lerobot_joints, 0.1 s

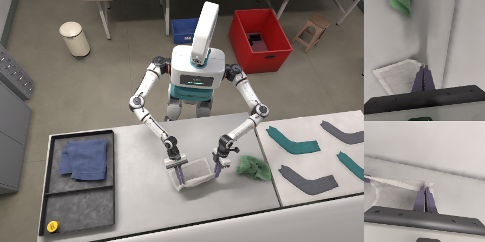R joints 89 22 -101 74 58 -36 51, 722 -38 113, 69 34 -64, 38 -92 -8, 4. L joints 85 33 -84 82 -117 71 -17, 665 169 115, 52 -4 -85, 81 35 47, 3. Torso joints 321. Base. Camera 987 -107 1429, -45 3 -89, -7 100 7
{"right_j1.pos": 88.7, "right_j2.pos": 22.5, "right_j3.pos": -100.6, "right_j4.pos": 73.8, "right_j5.pos": 58.4, "right_j6.pos": -36.5, "right_j7.pos": 50.6, "right_grip.pos": 3, "left_j1.pos": 85.2, "left_j2.pos": 32.9, "left_j3.pos": -84.5, "left_j4.pos": 82.5, "left_j5.pos": -117.4, "left_j6.pos": 70.8, "left_j7.pos": -17.2, "left_grip.pos": 2, "t1.pos": 321.5, "forward.pos": 0.0, "left.pos": 0.0, "turn_left.pos": 0.0}

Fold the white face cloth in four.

{"right_j1.pos": 89.7, "right_j2.pos": 24.0, "right_j3.pos": -100.9, "right_j4.pos": 75.2, "right_j5.pos": 63.6, "right_j6.pos": -37.2, "right_j7.pos": 45.3, "right_grip.pos": 0, "left_j1.pos": 85.2, "left_j2.pos": 33.7, "left_j3.pos": -85.4, "left_j4.pos": 88.3, "left_j5.pos": -121.1, "left_j6.pos": 72.9, "left_j7.pos": -10.1, "left_grip.pos": 0, "t1.pos": 321.5, "forward.pos": 0.0, "left.pos": 0.0, "turn_left.pos": 0.0}
